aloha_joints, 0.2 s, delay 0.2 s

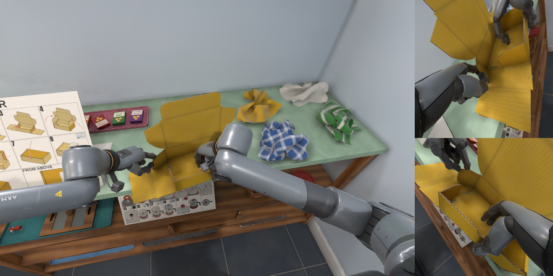R joints 21 42 -44 123 29 -76 40, 488 -82 844, -13 0 -99, 92 38 -12, 60, tips 17 8 124, 27 85 125, 6 86 124, -16 86 121. L joints 61 75 -93 122 30 -27 54, 518 133 844, 7 -3 -100, -75 65 -7, 0, tips 39 -76 92, 29 -109 121, 6 -40 65, -13 -38 59. Torso joints 640. Base. Camera 125 -11 1395, 67 -13 -73, -19 -98 0
[1.073, 1.316, -1.631, 2.138, 0.525, -0.479, 0.946, 0.00, 0.039, -0.076, 0.092, 0.029, -0.109, 0.121, 0.006, -0.040, 0.065, -0.013, -0.038, 0.059, 0.362, 0.734, -0.769, 2.149, 0.500, -1.335, 0.695, 0.63, 0.017, 0.008, 0.124, 0.027, 0.085, 0.125, 0.006, 0.086, 0.124, -0.016, 0.086, 0.121, 0.640, 0.000, 0.000, 0.000]

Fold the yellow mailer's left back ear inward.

[1.138, 1.130, -1.639, 2.004, 0.626, -0.477, 0.897, 0.00, 0.034, -0.079, 0.095, 0.029, -0.110, 0.121, 0.006, -0.040, 0.065, -0.013, -0.038, 0.059, 0.366, 0.732, -0.768, 2.126, 0.534, -1.331, 0.679, 0.69, 0.017, 0.010, 0.123, 0.027, 0.084, 0.125, 0.006, 0.095, 0.126, -0.016, 0.083, 0.121, 0.639, 0.000, 0.000, -0.002]
